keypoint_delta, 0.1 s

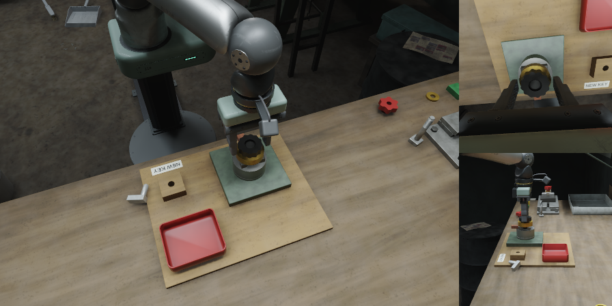R 31 509 390, 0 100 0, -95 0 -32, 60. Camera 622, -2 81 58, 100 2 0

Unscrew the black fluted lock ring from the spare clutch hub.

R500501500503500463497500537
